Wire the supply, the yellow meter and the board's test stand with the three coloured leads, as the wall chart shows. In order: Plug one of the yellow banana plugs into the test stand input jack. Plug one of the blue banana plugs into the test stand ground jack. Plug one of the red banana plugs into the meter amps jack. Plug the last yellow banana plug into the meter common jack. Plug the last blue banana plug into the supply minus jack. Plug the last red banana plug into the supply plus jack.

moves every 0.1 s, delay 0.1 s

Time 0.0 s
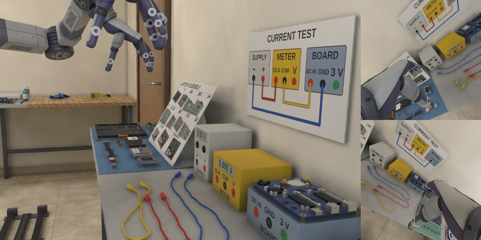C509 R473493406500600500596500528096t515488623i521606624m504606625r487607622l472604602e411421328 L461505498500600500404500472096t515512623i521394624m504394625r487393622l472396602e391486554

hold
B500502504
B500506515
B500512530
B500519544
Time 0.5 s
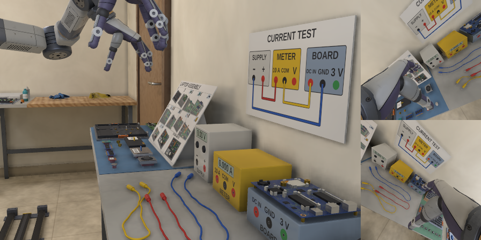C509 R473493410500600500595500530096t515488623i521606624m504606625r487607622l472604602e413421330 L459505502500600500405500470096t515512623i521394624m504394625r487393622l472396602e389486556

B501525556
B502529565
B504531572
B506531574
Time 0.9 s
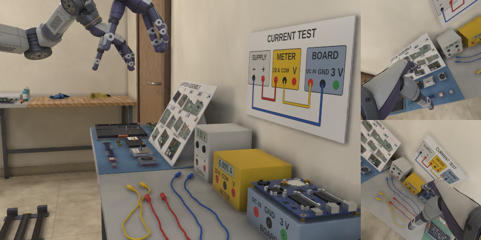C509 R471493445500600500589500546096t515488623i521606624m504606625r487607622l472604602e424421352 L441505532500600500411500454096t515512623i521394624m504394625r487393622l472396602e365486572

B507531575
B508529570
B509525562
B508521553
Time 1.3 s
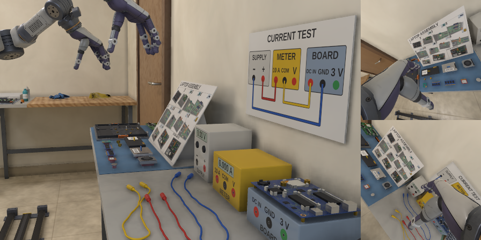C509 R463493486500600500577500564096t515488623i521606624m504606625r487607622l472604602e437421386 L415505566500600500423500436096t515512623i521394624m504394625r487393622l472396602e332486588

B507516541
B505510527
B502504512
hold
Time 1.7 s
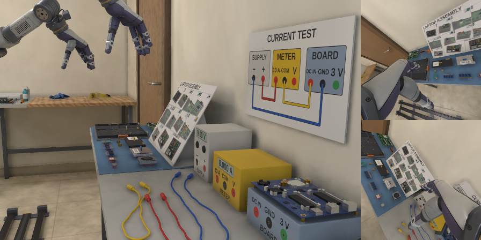C509 R456493507500600499569500572096t515488623i521606624m504606625r487607622l472604602e442421408 L400506581500600500431500428096t515512623i521394624m504394625r487393622l472396602e312486594

hold
hold
hold
hold
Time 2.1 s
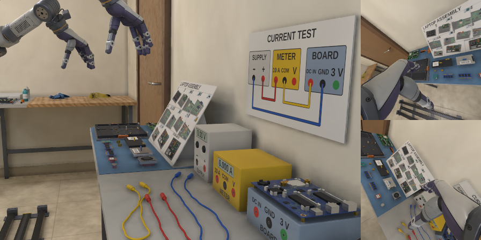C509 R457493505500600500570500572096t515488623i521606624m504606625r487607622l472604602e442421408 L401505579500600500431500428096t515512623i521394624m504394625r487393622l472396602e312486594

hold
hold
hold
Rm500499500
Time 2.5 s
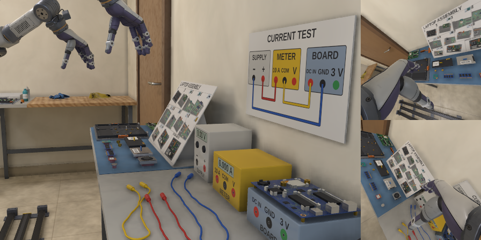C509 R457493506500600500569500572096t515488623i521606624m504606625r487607622l472604602e442421408 L401505580500600500431500428096t515512623i521394624m504394625r487393622l472396602e312486594

Ri498500500m500488501r500494501l500499500
Ri496500500m500457488r500467498l502482507
Ri495500500m501442464r502438474l505451500
Rm502456455r502445453l507438474
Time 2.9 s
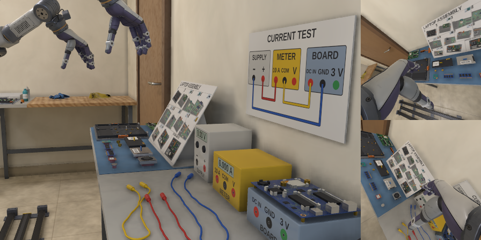C509 R457493506500600500569500572088t515488623i518605624m504576620r487585622l473594607e442421408 L401505580500600500431500428096t515512623i521394624m504394625r487393622l472396602e312486594

Ri498500500m502480465r503469452l505456455
Rm501495485l503484459
Rm501498493r500499491l500499479
Rm500500495r500500498
